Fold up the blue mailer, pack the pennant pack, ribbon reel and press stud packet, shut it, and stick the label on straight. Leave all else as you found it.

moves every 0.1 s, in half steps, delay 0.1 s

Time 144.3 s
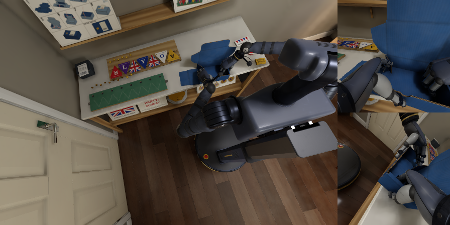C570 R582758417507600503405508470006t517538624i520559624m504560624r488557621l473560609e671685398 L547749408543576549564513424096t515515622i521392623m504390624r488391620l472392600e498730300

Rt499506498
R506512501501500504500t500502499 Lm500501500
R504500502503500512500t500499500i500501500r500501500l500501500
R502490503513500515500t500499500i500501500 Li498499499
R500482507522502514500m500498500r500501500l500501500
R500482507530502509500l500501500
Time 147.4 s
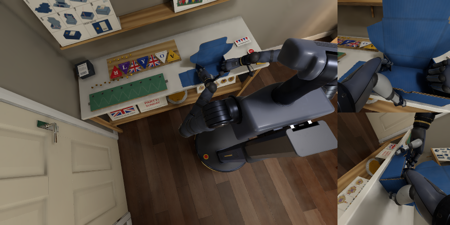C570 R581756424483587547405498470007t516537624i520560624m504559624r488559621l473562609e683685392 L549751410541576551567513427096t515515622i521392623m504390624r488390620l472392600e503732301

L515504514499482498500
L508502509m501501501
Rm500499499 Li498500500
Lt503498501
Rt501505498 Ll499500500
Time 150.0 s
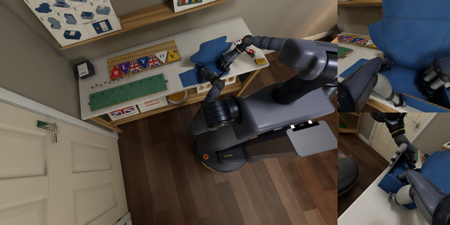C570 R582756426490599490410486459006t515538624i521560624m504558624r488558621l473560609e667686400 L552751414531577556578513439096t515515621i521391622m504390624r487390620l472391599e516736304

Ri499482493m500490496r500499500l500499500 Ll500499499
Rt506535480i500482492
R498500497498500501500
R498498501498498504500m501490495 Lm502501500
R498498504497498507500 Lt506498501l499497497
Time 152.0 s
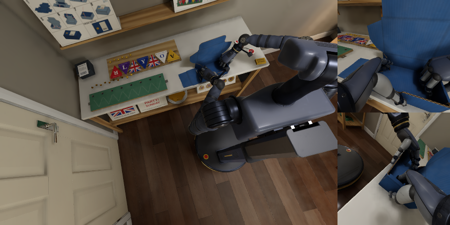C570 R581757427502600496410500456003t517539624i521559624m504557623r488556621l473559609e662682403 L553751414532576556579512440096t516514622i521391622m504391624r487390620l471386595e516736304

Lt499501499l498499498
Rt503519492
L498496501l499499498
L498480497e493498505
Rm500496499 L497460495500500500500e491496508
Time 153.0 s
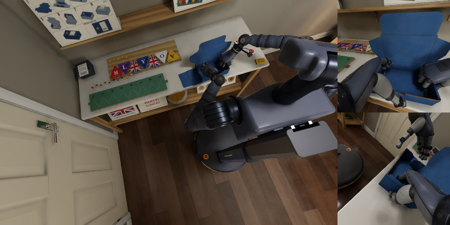C570 R581757427503600497410501456003t516539624i520559624m504557624r488556621l473559609e662681403 L552736410535583544570509429096t515516621i521391622m504390624r487390620l471391599e511734310

L497476485485532510500l500502501
L499480488487532509500
L500482490488534508500
L500486490490534510500
L500490493491534511500
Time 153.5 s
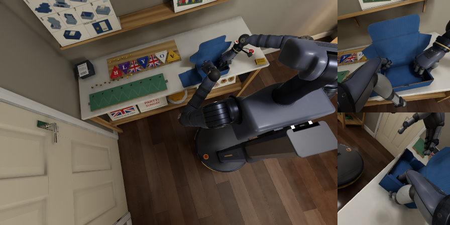C570 R581757427503600497410501456003t516539623i520559624m504557624r488556621l473559609e662681403 L551730405537590522544504410096t515516621i521391622m504390624r487390620l472393600e501729317

L501490494492534510500e464474525
Rt503518493i500491497m501495498 L502492496492534510500e465474524
L502494496494534509500e471476522
L503496498496530508500
L502498499496518505500
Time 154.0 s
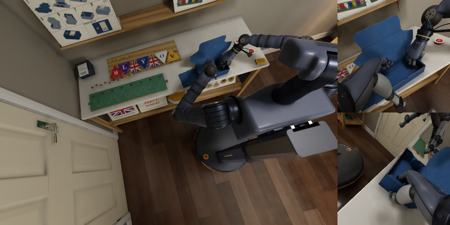C570 R581757427503600497410501456004t516539624i520559624m505557624r488556621l473559609e662681403 L552728402532595505513501401096t515516621i521391622m504390624r487390620l472393600e492723324

hold
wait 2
Lt507496502i501498499
L499502503t535475503i502491496m500492498r500497499l500499500
Lt557443490i503480489m500476493r499486495l498496497
Lt550417469i504473481m500467486r497477488l493491493
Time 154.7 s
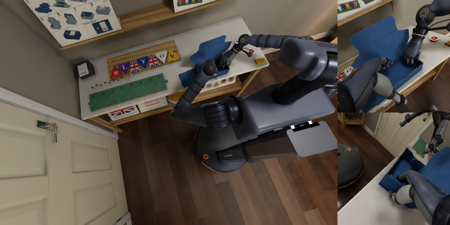C570 R581757427503600497410501456004t516539624i520559624m505557624r488556621l473559609e662681403 L552727401531595502508500400096t528509624i522388621m504388624r487389620l471392600e490721325

Lt512411454i504476480m500469483r496472480l491489490
Lt485436463m500482487l492489489
Lt479467481i501497496r498491492l496498497
Lt487489496m501500500l498499498
Lt493502506i501510510m501530519r500512510l499503502
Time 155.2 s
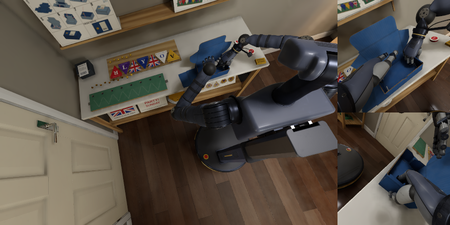C570 R581757427503600497410501456004t516539624i520559624m505557624r488556621l473559609e662681403 L552727401531595502508500400032t563401576i527358599m504349605r483357599l462379588e490722325

Lt492511513i502516514m501585514r503558522l503527515
Lt485517516i502526518m501605471r507597493l512568507
Lt478517511i501521512m501572443r507585451l516577472
Lt482512505i501513507r505542440l511548451
Lt491506502i500506503r501507465l506514464
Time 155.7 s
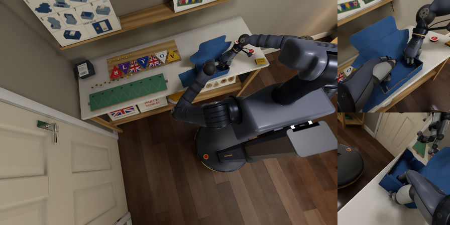C570 R581757427503600497410501456004t516539624i520559624m505557624r488556621l473559609e662681403 L552727401531595502508500400000t542414593i529384619m505459587r489456594l472450594e490722325

Lt498503500m500500493l502499486
Lt500502501m500499494r500500497l501499495
L519508499501508502500t500502500
L547518495501522504500
L568528497501526504500
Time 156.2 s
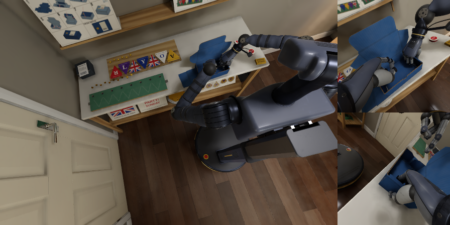C570 R581757427503600497410501456004t516539624i520559624m505557624r488556621l473559609e662681403 L554728401530595502506500400000t533421594i529390621m506460564r490463559l478462555e491722325

L575534504499522503500
L570534510498514501500
L556532515500506500500
L545528516
Rt503517493i500491496m500496498r500498499 L538528513
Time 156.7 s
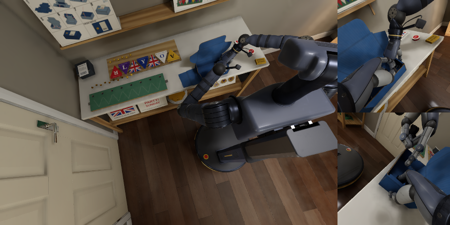C570 R581757427503600497410501456004t516539624i520559624m505557624r488556621l473559609e662681403 L572736402528596497489500401000t533422594i529390621m506460564r490463559l478462554e500725331

L527520511
hold
hold
hold
hold
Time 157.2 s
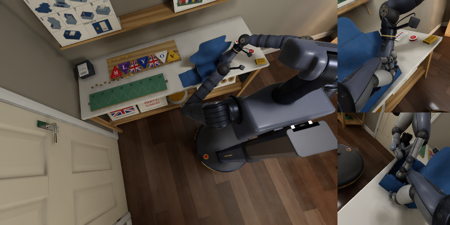C570 R581757427503600497410501456004t517539623i521559623m505557623r488555621l473559609e662681403 L577740404528596497489500401000t533422594i529390621m506460564r490463559l478462554e505726332

hold
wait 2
L499512503
L502522503
L501522502
L501516502
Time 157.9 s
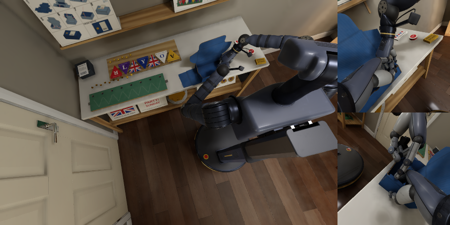C570 R581757427503600497410501456004t517539623i521559623m505557623r488555621l473559609e662681403 L578743404528596497489500401000t533422594i529390621m506460564r490463559l478462554e505727331

L498516501
L498518501
L498518501
Li498502501
Li497503501
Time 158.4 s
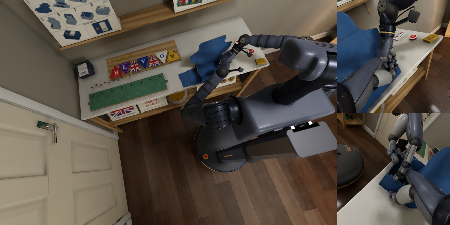C570 R581757427503600497410501456004t516539623i521559623m505557623r488555621l473559609e662681403 L578744404529596499489503401000t533422594i531388620m506460564r490463559l478462554e505727329

hold
Li496504502
L498516501i496504502
L497520499
L496524498i496505502
L496526498i495506502
Rt503516494
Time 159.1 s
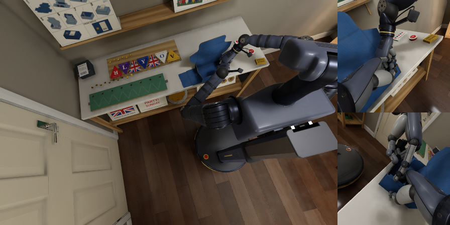C570 R581757427503600497410501456004t516539623i521559623m505557623r488555621l473559609e662681403 L578745404529596501489504401000t533422594i531387620m506460564r490463559l478462554e505728328

L497524499
Li494507503
hold
hold
L494526499i494508504
L494528499i493509504
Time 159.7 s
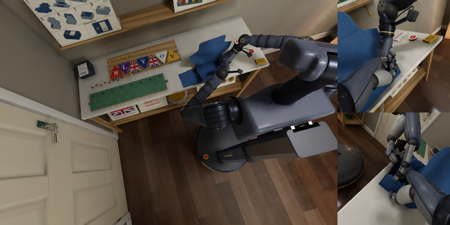C570 R581757427503600497410501456004t516539623i521559623m505557623r488555621l473559609e662681403 L578745404530595502489505401000t533422594i530386619m506460564r490463559l478462554e504728327

L494532499i493510504
L494534499i493512505
Li492513505
hold
Li491516506
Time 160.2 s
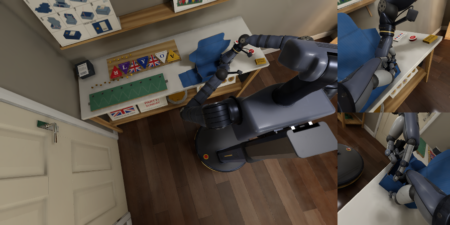C570 R581757427503600497410501456004t516539623i521559623m505557623r488555621l473559609e661681403 L578746403530595503488507401000t533422594i531385619m506460564r490463559l478462554e504728326

Li491517506
Li491518506
L494534499i491518506
L493538497i491519506
L492540496i491518506
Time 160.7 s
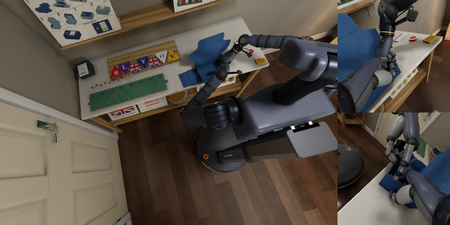C570 R581757427503600497410501456004t516539623i521559623m505557623r488555621l473559609e661681403 L578746404531595504488508401000t533422594i530386620m506460564r490463559l478462554e504728326

L492542496i490521506
Li490522506
Li490523506
hold
Li489523506
Li489524506
R503518501499500496500 L491540497
R502518499500500493500 L491542497
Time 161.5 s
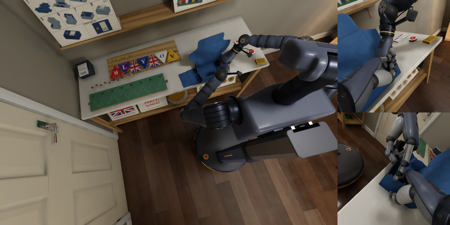C570 R581757427503600497410501456004t516539623i521559623m505557623r488556621l473559609e661681403 L578746404531595505488509401000t533422594i530385619m506460564r490463559l478462554e503728325

R502520499502500492500 Li489525507
R502522499502500492500 L489542495
R502522499502500492500 L489542495i488526507
R502524499502500492500 L489542495i488528507
R503524501502500492500 L488542496i488529507
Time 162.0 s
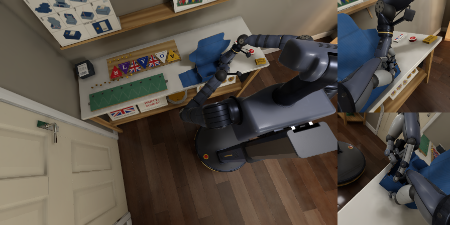C570 R581757427508600499410507456004t517539623i521559623m505557623r488555621l473559609e660680404 L577746403531595505488509401000t533422594i531384619m506460564r490463559l478462554e503728324

R504526499502500492500 L488544496i488530508
Li488531508
Rt501521492i500494499m500498500 Li487532508
Li487533508
hold
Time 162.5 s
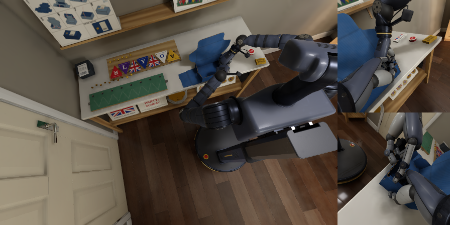C570 R581758427512599502411512456004t517539624i521558623m505557623r488555620l473559609e658679405 L577747403531595505487510401000t533422594i531384619m506460564r490463559l478462554e503728324

Li487534507
hold
L489540495i487534507
R504520499497502502500 L493528500i487535507
R506516501494502509500 L495516503e510492532
R506514501493500512500 L496504505i488535506
R504510499493500512500 L496492501
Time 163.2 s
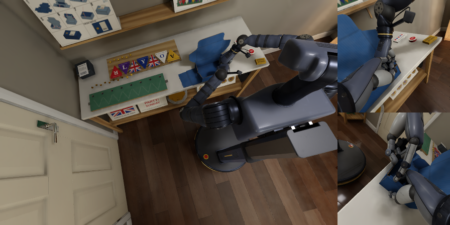C570 R581758427508600500410507456004t517540624i521559624m504558624r488556621l473559609e660680404 L578745404531595504488508401000t533422594i528389621m506460564r490463559l478462554e503728327

R504506499495500511500 L491478497
R502502499495500511500 L489456498i500501500
Rt500518492i499490496m500495498 L467444494496504508500i504491500
R503504501499502503500 L441446487499512513500i507481498
L421458484501518516500i507484498
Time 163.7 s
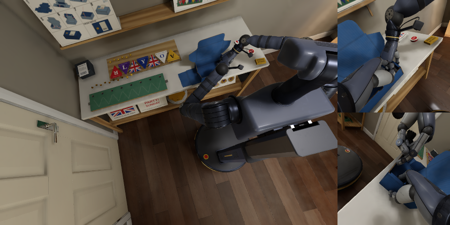C570 R581757427499600495411497455004t517541623i521561625m504559624r487556621l473559609e663683402 L574736403526596498488501401000t533422594i519413626m506460564r490463559l478462554e502725333

R501502502 L408470483502524518500i507489498
L404484483504526517500i505489497
L403494482505526514500
L402500480505524514500
L402500480506524513500i500499499
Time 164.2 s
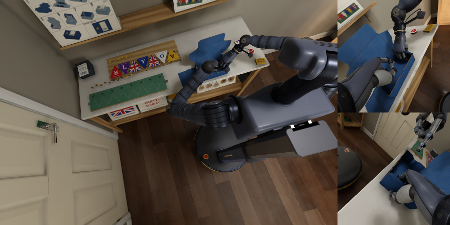C570 R581757427498600495410496456004t517541623i520561624m504559624r487556621l473559609e664683402 L548729399511599497467501406000t533422594i529391622m506460564r490463559l478462554e481714327

L403502482507526510500
Rt500516493m500494497 L401504483507528507500
L399506484505528504500
L401510486506530501500
L404524490506530498500
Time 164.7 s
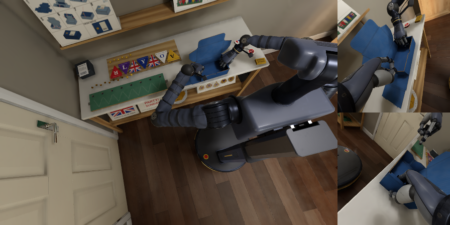C570 R581757427498600496410496456004t517541623i520561624m504559624r487556621l473559609e664683402 L521729394503600502444503417000t533422594i529390621m506460564r490463559l478462554e462698309

L408540493507530495500
L413554496505530494500
L424560499505528494500
L456540499
L487514499502506499500
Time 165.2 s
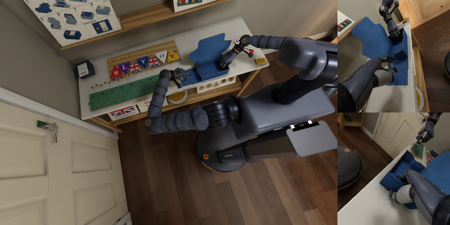C570 R581757427498600496410496456004t517541623i520561624m504559624r487556621l473559609e664683402 L497740392508599506424510436000t533422594i529390621m506460564r490463559l478462554e458691299

hold
hold
hold
hold
R500502500
hold
